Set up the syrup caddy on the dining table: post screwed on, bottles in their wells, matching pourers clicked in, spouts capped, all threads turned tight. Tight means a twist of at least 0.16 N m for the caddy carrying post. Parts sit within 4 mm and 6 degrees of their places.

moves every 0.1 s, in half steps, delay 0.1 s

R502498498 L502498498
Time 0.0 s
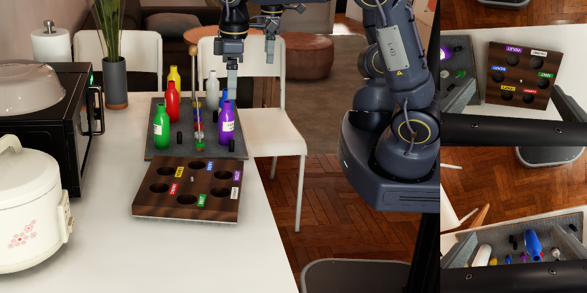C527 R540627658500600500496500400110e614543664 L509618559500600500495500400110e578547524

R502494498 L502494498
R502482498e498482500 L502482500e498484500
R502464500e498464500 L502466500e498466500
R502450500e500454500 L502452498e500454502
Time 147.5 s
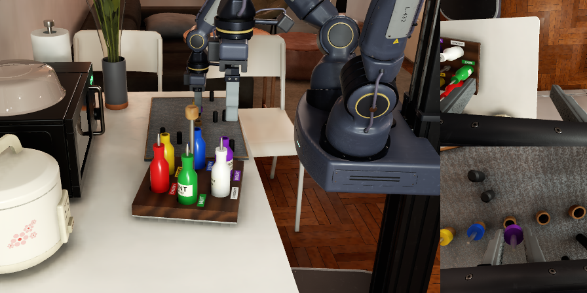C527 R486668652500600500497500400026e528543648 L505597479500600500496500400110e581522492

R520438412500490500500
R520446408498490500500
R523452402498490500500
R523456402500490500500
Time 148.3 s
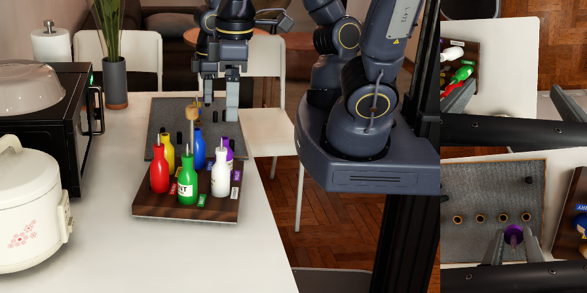C527 R493648616499600500510500401026e542528631 L506597479500600500496500400110e581522492

R521456400498490500500
R521458404500490500500
R521462402500490500500
R521466402498490500500
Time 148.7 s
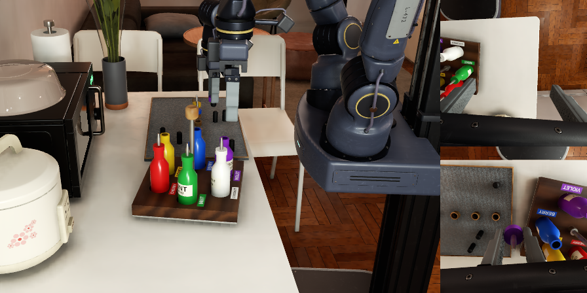C527 R498638593499600500518500402026e546525623 L505597479500600500496500400110e581522492

R522476396498490500500
R522490396500490500500
R520514408500492500500
R519532422
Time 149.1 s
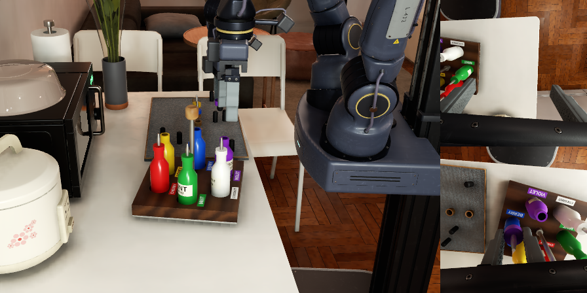C527 R502633571500600500525500403026e547526613 L505597479500600500496500400110e581522492

R513538451498498500500
R507534479
R503520496
hold
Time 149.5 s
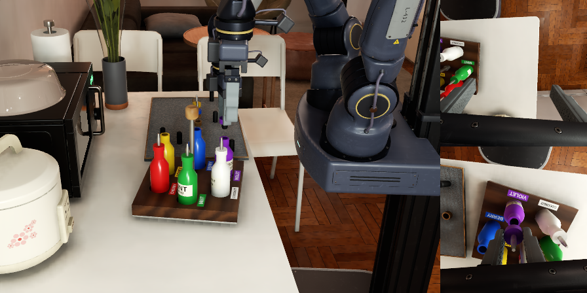C527 R505640559500600500528500404026e543529604 L505597478500600500496500400110e581522492

hold
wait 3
R501498504
hold
hold
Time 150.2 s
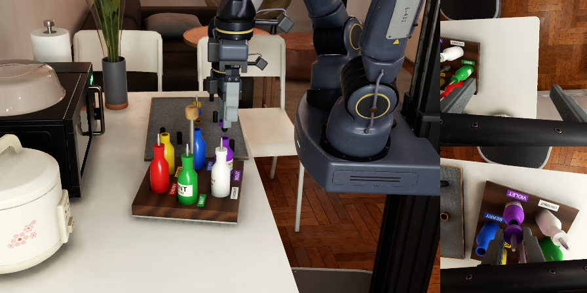C527 R505641559500600500528500404026e542530604 L505597479500600500496500400110e581522492

R502500502
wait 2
R502508500
R502518500
R502526500
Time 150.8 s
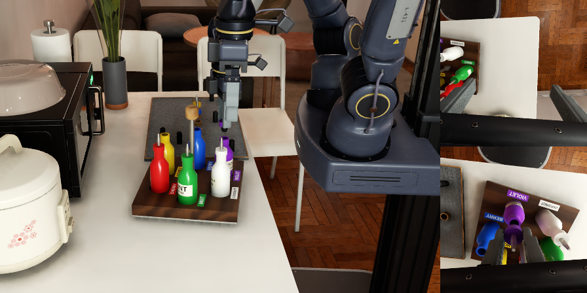C527 R505641560500600500528500404026e542530603 L505597479500600500496500400110e581522492

R502526500
R502526502
R502522502
R502520502
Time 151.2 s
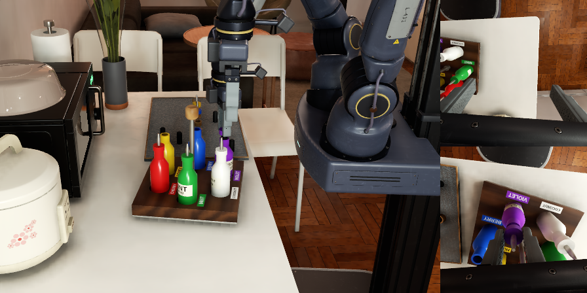C527 R505647559500600500528500404026e540532601 L505597478500600500496500400110e581522492

R502518502
R502516502
R502524502
hold
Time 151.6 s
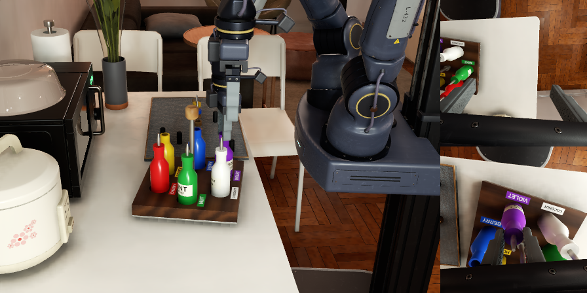C527 R505650559500600500528500404026e538533600 L506597479500600500496500400110e581522492

R502524502
hold
hold
R502508502
R502494502
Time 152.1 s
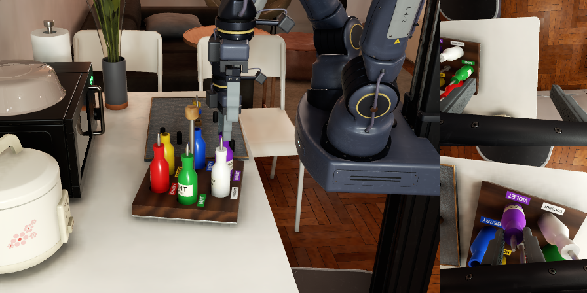C527 R505650559500600500528500404026e538533600 L506597479500600500496500400110e581522492

R502490502
hold
hold
hold
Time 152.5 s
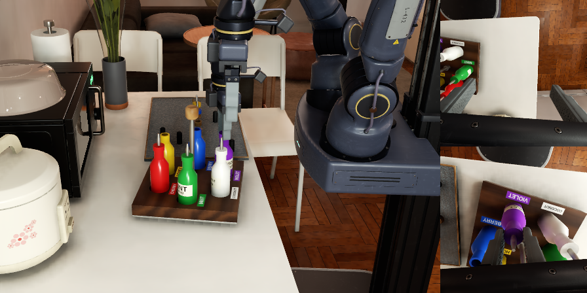C527 R505649559500600500528500404026e539533600 L505597478500600500496500400110e581522492

hold
R502502502
R502504502500500500514
hold
hold
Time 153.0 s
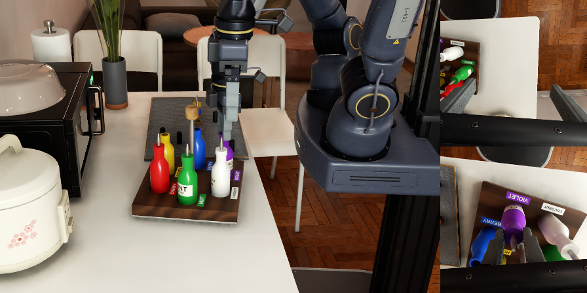C527 R505650559500600500528500404026e539533600 L505597479500600500496500400110e581522492

R502498500
hold
hold
R502496502
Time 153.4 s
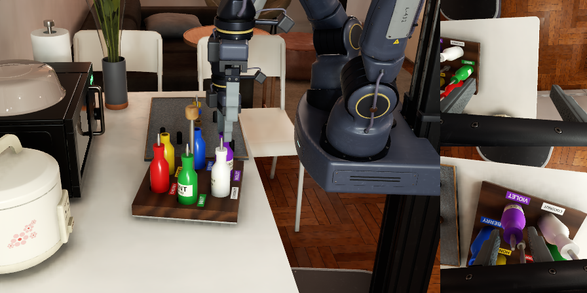C527 R505650559500600500528500404040e539533600 L505597479500600500496500400110e581522492

R502478502
R501456504
R502432512
R501418526500498500506
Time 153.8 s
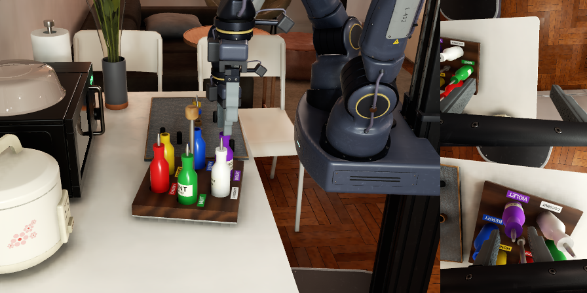C527 R505644560500600500528500404040e541531602 L505597478500600500496500400110e581522492

R497430556500494500500
R491456586500492500500
R486484603500490500500
R483502611500490500500
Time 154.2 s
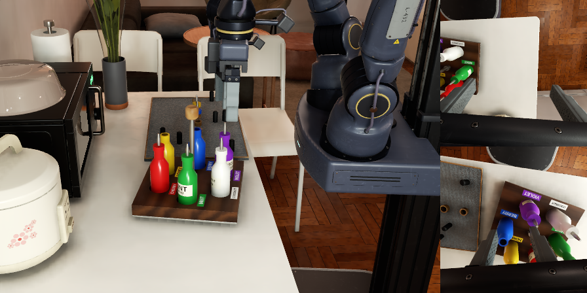C527 R503632570500600499531500405046e547525614 L506597479500600500496500400110e581522492

R479516610502490500500
R477522610502490500500
R477526610500490500500
R477528610500490500500
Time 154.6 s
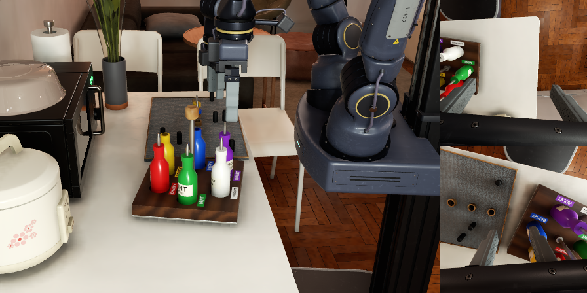C527 R498635596500600500539500408046e548525627 L505597479500600500496500400110e581522492

R477530610500490500500
R477530608500490500500
R479530608500490500500
R481530608502490502500
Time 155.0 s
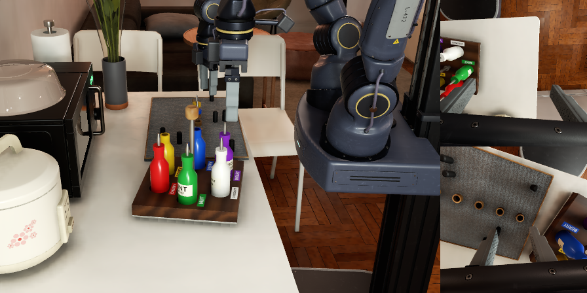C527 R494641616500600499545499411046e546527637 L505597479500600500496500400110e581522492

R484530607502492502500
R484532607500492500500
R484534607500490500500
R484538605502490500500
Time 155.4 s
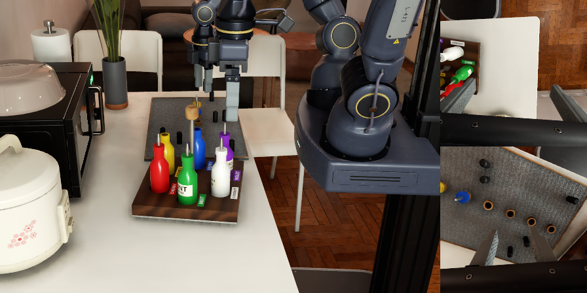C527 R489648641500600499551499414046e543531646 L506597479500600500496500400110e581522492

R484540603502490502500
R485546599500490502500
R486554589500492500500
R488558571
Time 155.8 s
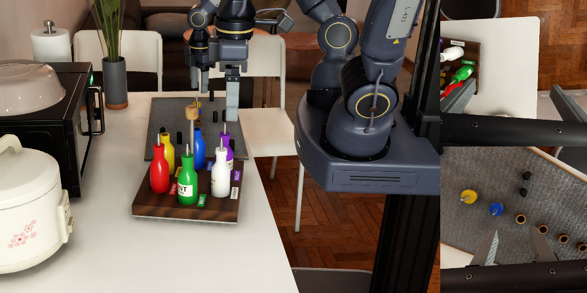C527 R486656660500600499557500418046e538539655 L505597479500600500496500400110e581522492

R492550543
R497536520
R499518506
hold
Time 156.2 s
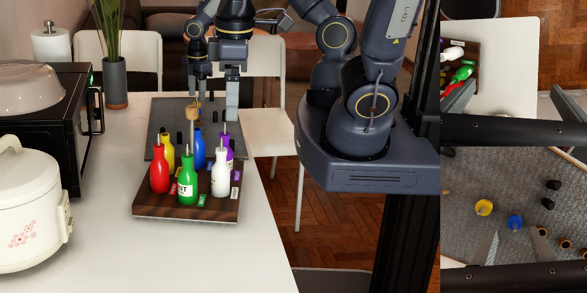C527 R484667670500600499558499419046e533547661 L505597479500600500496500400110e581522492

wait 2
R502498498
R502502498
R503518496
R503536494
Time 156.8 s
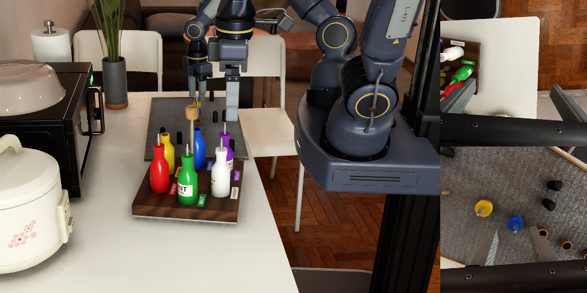C527 R484667671500600500558500419046e532548661 L505597479500600500496500400110e581522492

R503546494
R502544498
R502532498
R502522498500500502460
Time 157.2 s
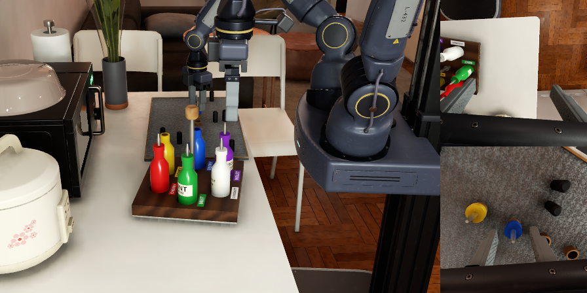C527 R485676670500600500558500419046e528553662 L505597479500600500496500400110e581522492

R500510500500500502460
R502506500500500500460
hold
R502498500500500500460
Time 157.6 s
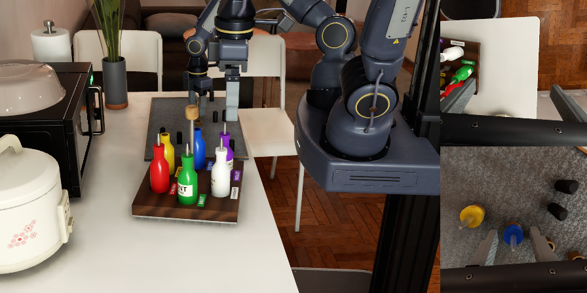C527 R485680670500600500558500419042e526555662 L506597479500600500496500400110e581522492

R502498500500500500472
hold
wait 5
R500498498
hold
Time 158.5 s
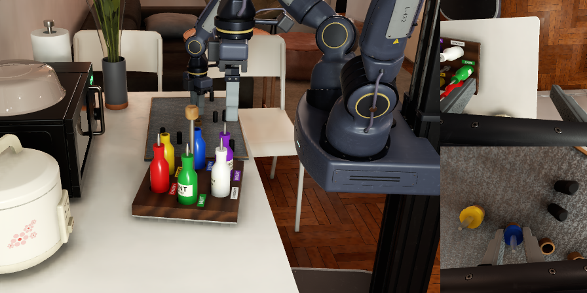C527 R485680670500600500558500419026e526555662 L505597479500600500496500400110e581522492

R502498498
hold
hold
R502480498
R503458496
